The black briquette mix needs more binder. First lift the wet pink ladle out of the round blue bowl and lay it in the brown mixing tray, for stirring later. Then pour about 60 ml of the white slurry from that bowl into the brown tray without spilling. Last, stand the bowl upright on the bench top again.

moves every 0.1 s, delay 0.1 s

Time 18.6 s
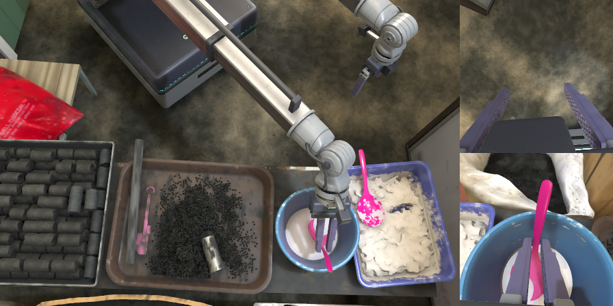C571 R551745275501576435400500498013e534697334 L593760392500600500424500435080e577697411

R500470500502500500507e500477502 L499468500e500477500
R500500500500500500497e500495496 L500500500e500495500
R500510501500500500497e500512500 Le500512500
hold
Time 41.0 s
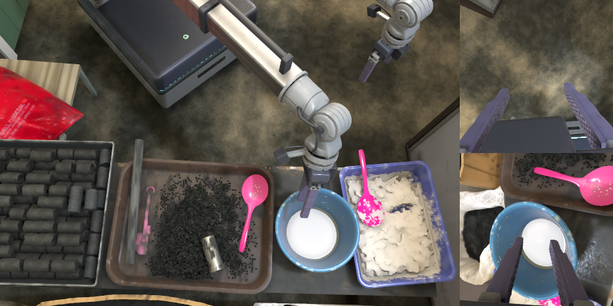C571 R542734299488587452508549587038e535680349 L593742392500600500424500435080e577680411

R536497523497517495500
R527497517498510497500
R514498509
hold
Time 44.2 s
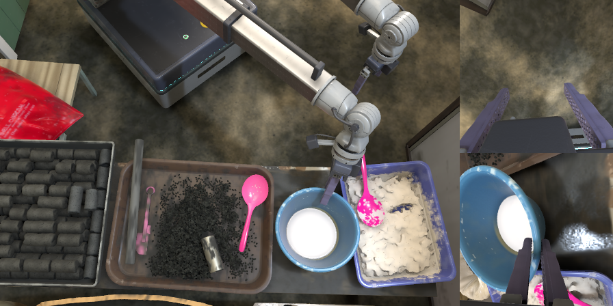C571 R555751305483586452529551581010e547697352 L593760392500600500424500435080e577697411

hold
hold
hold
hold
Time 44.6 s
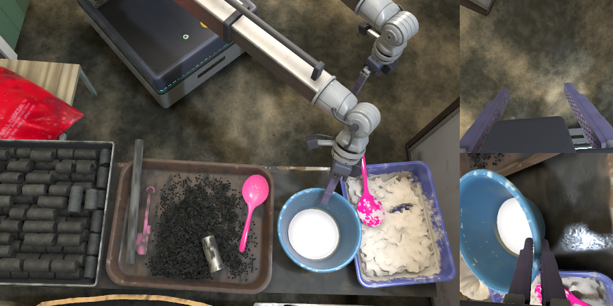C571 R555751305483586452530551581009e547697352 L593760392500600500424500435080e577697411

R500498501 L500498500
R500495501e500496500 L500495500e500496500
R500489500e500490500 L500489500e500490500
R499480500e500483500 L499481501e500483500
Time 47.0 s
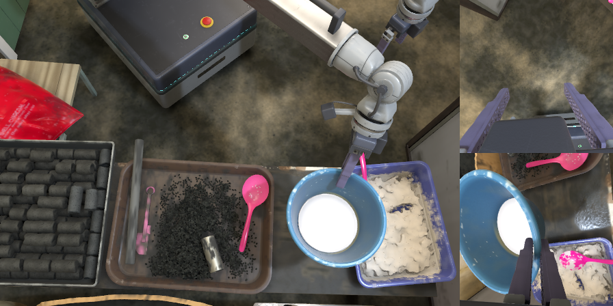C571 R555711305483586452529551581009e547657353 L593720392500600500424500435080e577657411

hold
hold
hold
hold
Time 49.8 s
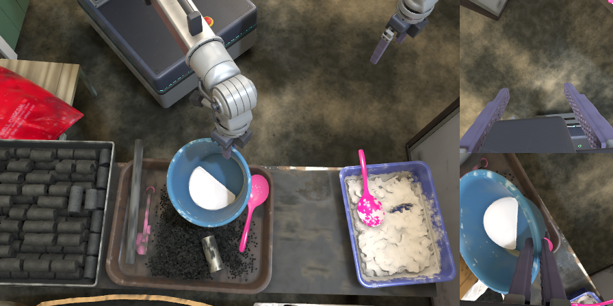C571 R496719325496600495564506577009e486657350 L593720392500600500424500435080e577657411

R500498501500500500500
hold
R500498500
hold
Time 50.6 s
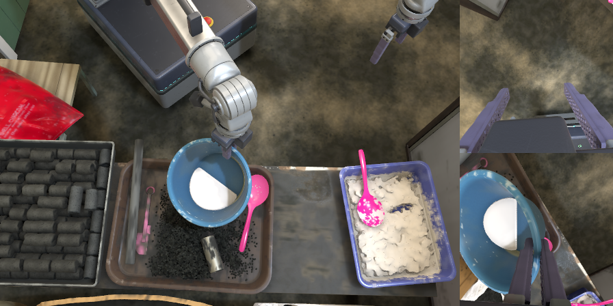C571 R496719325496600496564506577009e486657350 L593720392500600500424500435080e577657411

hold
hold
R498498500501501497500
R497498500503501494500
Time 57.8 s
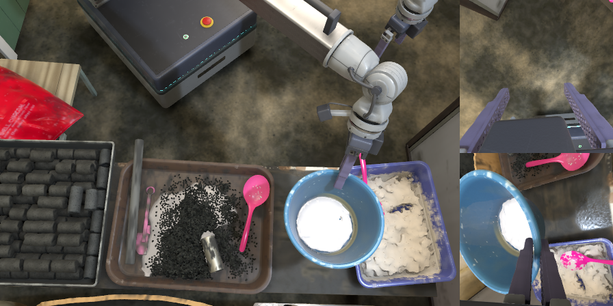C571 R554713305485586451530551580009e545660353 L593722392500600500424500435080e577660412

R500525501e501523498 L500525500e500523500
R500529500e500524495 L499530500e500524500
R499527500e500523496 L499528501e500523500
R499526500498500501500e500523498 L499529501e500523500
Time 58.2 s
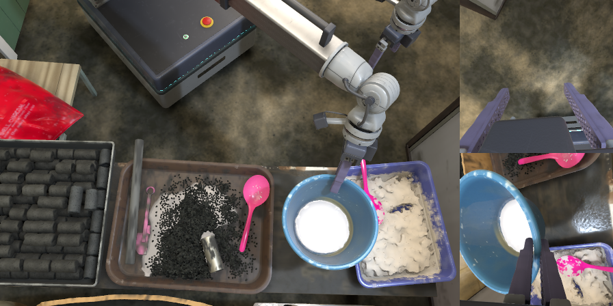C571 R554722305485587452531550581009e545667352 L593730392500600500424500435080e577667411

R500525501e501523500 L500528501e500523500
R500526501e501523500 L500529500e500523500
R500526501e500524499 L500529500e500524500
R499525500e500523500 L499528500e500523500
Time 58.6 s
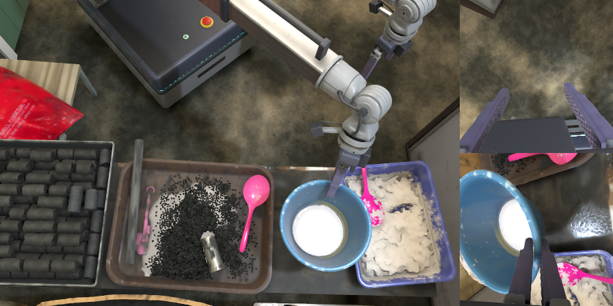C571 R554732305485587453530550581009e545677352 L593740392500600500424500435080e577677412

R499526500e500523499 L499529501e500523500
R500526500e500523499 L499529501e500523500
R500525501e500523500 L500528500e500523500
R500524501e500523501 L500527500e500523500
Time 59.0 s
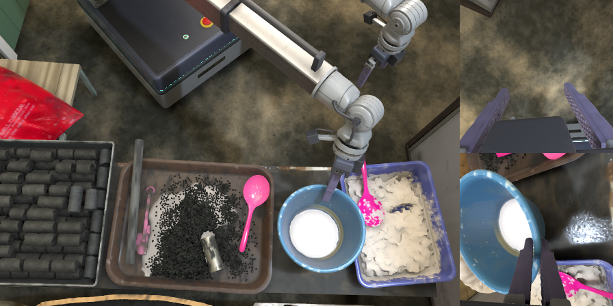C571 R554743305485587453530550581009e545690352 L593751392500600500424500435080e577690411

R499520501e501523503 L500523500e500523500
R500513500e501518503 L500516501e500518500
R500505501
hold
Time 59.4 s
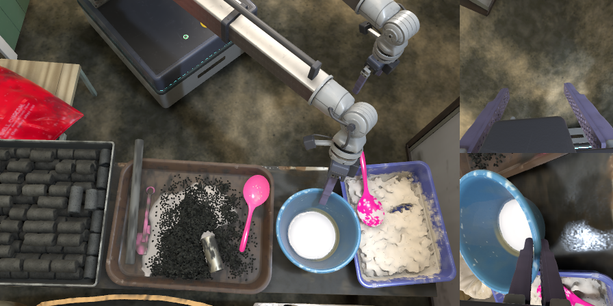C571 R554751305484586451530551580009e545697353 L593760392500600500424500435080e577697412

L499498500
R499498500
hold
hold
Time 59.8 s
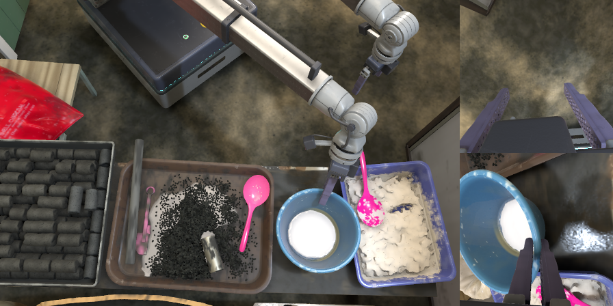C571 R554751305484586451530551580009e545697353 L593760392500600500424500435080e577697411

R500498500500500500529
hold
hold
hold
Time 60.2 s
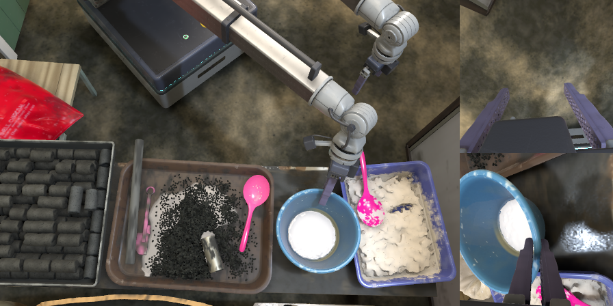C571 R554751305484586451530551580009e545697352 L593760392500600500424500435080e577697411

hold
hold
hold
hold
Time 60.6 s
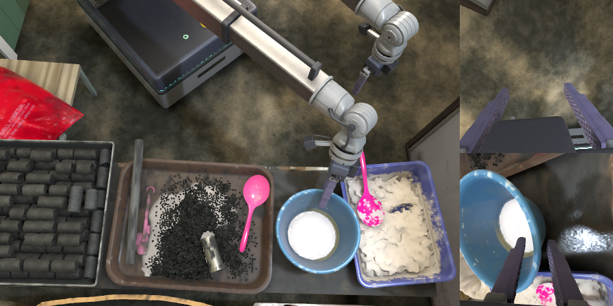C571 R554751305484586451530551580038e545697352 L593760392500600500424500435080e577697411

hold
R500498502
R501498504
R501498506
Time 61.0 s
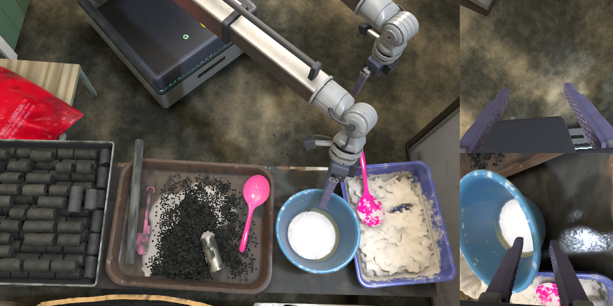C571 R554751305484586451530551580038e546697353 L593760392500600500424500435080e577697411

R501498506
R501499504
hold
hold
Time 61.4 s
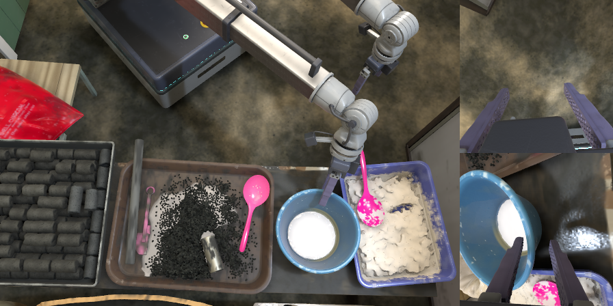C571 R555751307484586451530551580038e546697354 L593760392500600500424500435080e577697411

hold
hold
R499497500 L500497500
R499492501e500494500 L500492500e500494500
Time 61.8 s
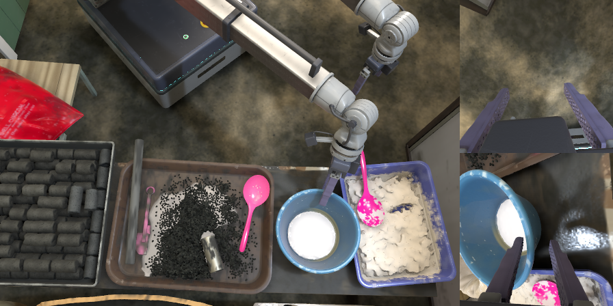C571 R555751307484586451530551580038e546697354 L593760392500600500424500435080e577697411

R500485501e500487500 L500485501e500487500
R500477501e500481501 L499477501e500481501
R500471500e501477502 L499471501e500477500
R499468500e501476504 L499468500e500476500
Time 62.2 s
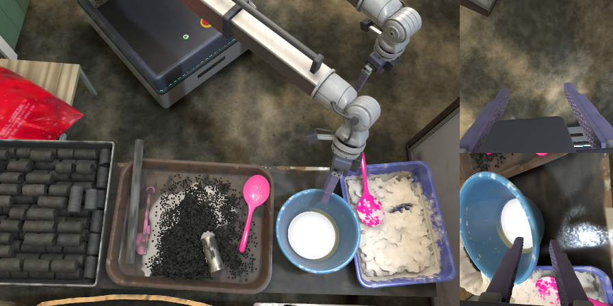C571 R555745307484586451530552580038e546690355 L593754392500600500424500435080e577690412

R500469500e500476503 L500468500e500476500
R499471500e500477501 L500469500e500477500
R499471500e500477501 L500468500e500477500
R499471500e500476501 L500468501e500476500
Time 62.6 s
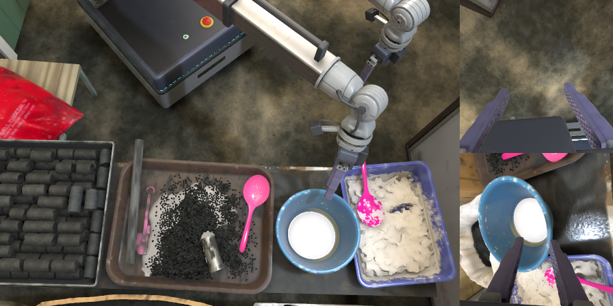C571 R555734307484585450530553580038e546680355 L593744392500600500424500435080e577680411

R500471501e500477501 L499469501e500477500
R500474501e499477499 L499472501e500477500
R499480501e499480497 L499478500e500480500
R499489500
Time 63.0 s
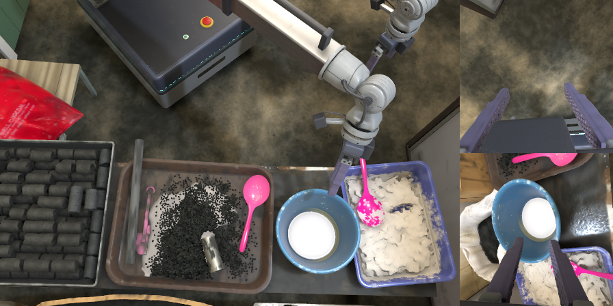C571 R555725307484585450530552580038e546670355 L593734392500600500424500435080e577670412

hold
R500500500
hold
hold
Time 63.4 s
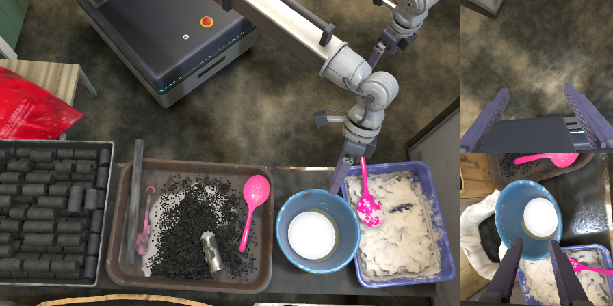C571 R555723307484586451530551580038e546669355 L593732392500600500424500435080e577669411

hold
hold
hold
hold
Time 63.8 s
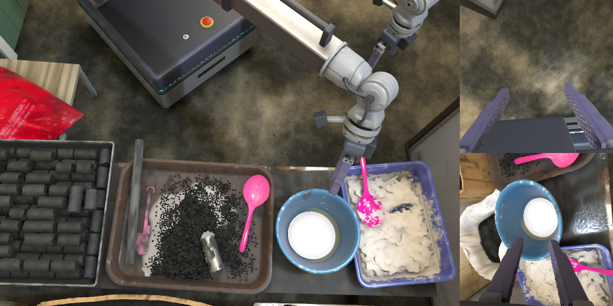C571 R555723307484586451530551580038e546669355 L593732392500600500424500435080e577669411

hold
hold
hold
hold
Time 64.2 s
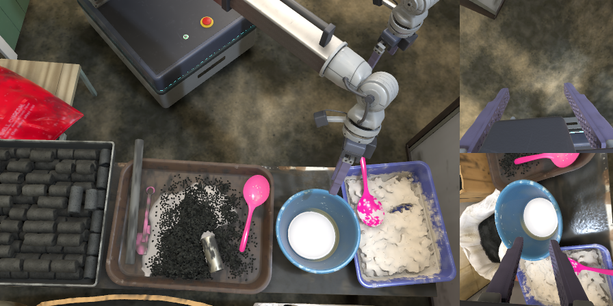C571 R555723307484586451530551580038e546669355 L593732392500600500424500435080e577669411

hold
hold
hold
hold
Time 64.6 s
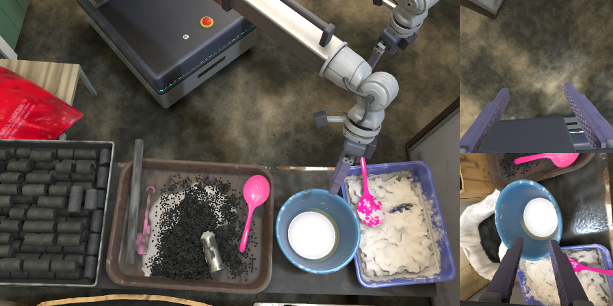C571 R555723307484586451530551580038e546669355 L593732392500600500424500435080e577669411

hold
hold
hold
hold
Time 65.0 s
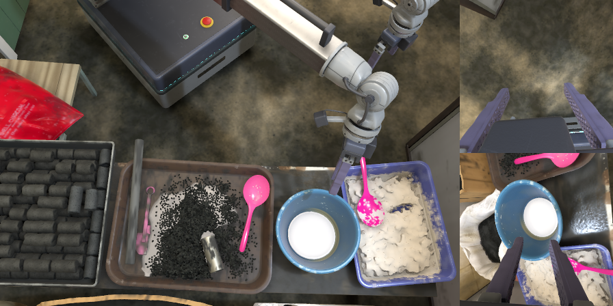C571 R555723307484586451530551580038e546669355 L593732392500600500424500435080e577669411

hold
hold
hold
hold
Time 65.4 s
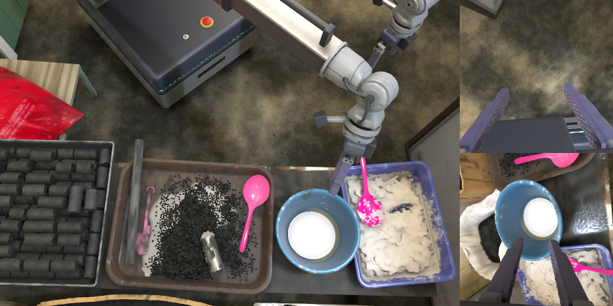C571 R555723307484586451530551580038e546669355 L593732392500600500424500435080e577669411

hold
hold
hold
hold
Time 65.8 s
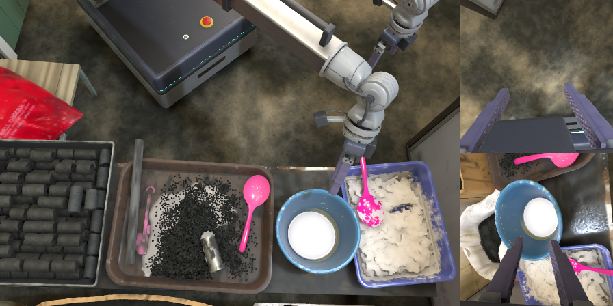C571 R555723307484586451530551580038e546669355 L593732392500600500424500435080e577669411

hold
hold
hold
hold
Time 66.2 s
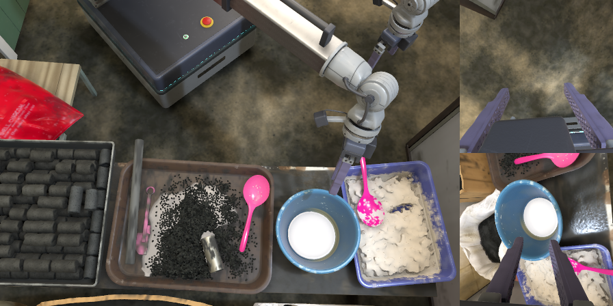C571 R555723307484586451530551580038e546669355 L593732392500600500424500435080e577669411

hold
hold
hold
hold
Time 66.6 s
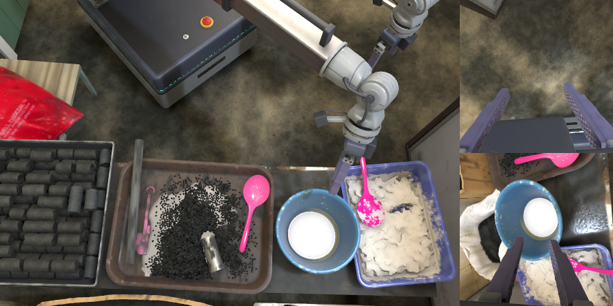C571 R555723307484586451530551580038e546669355 L593732392500600500424500435080e577669411

hold
hold
hold
hold
